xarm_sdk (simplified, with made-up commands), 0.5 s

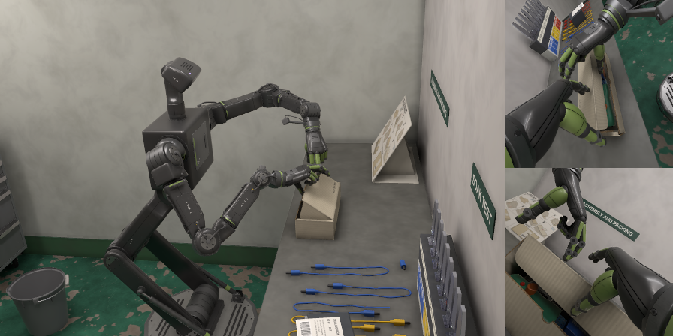R 534 -9 145, 62 32 -71, 65 30 70, 96, tips 17 -14 122, 24 106 124, 7 107 125, -10 40 66, -21 39 60. L 508 109 165, -4 8 -100, -34 94 9, 96, tips 15 12 123, 24 -103 125, 7 -106 125, -10 -40 66, -22 -39 59. Base. Camera 753 -1745 992, -23 89 -40, 97 22 -7
right.set_servo_cartesian([534.0, -8.7, 145.4, 135.6, -1.2, 115.8])
right.set_gripper_position(850)
right.move_thumb(16.7, -14.4, 122.4)
right.move_index(23.6, 105.9, 124.2)
right.move_middle(6.5, 106.5, 125.1)
right.move_ring(-10.3, 40.1, 66.4)
right.move_little(-21.2, 38.6, 59.6)
left.set_servo_cartesian([508.4, 108.7, 165.1, 174.8, -0.5, -160.0])
left.set_gripper_position(850)
left.move_thumb(15.4, 12.1, 123.0)
left.move_index(24.2, -103.4, 124.9)
left.move_middle(6.6, -106.2, 125.1)
left.move_ring(-9.5, -40.1, 66.4)
left.move_little(-21.6, -38.6, 59.3)
base.move(0.0, 0.0, 0.0)

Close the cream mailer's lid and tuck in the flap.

right.set_servo_cartesian([532.7, -9.5, 118.6, 135.2, -1.0, 115.8])
right.move_thumb(13.4, -10.2, 123.4)
right.move_index(23.6, 106.1, 124.5)
right.move_middle(6.7, 106.2, 124.9)
right.move_ring(-10.4, 40.2, 66.4)
right.move_little(-20.8, 38.6, 59.6)
left.set_servo_cartesian([493.0, 109.1, 145.2, 174.9, -0.6, -160.0])
left.move_thumb(15.6, 11.6, 123.2)
left.move_index(23.9, -105.5, 124.5)
left.move_middle(6.7, -106.0, 124.7)
left.move_ring(-9.5, -40.0, 66.4)
left.move_little(-21.4, -38.6, 59.3)
base.move(0.1, 0.0, 0.0)
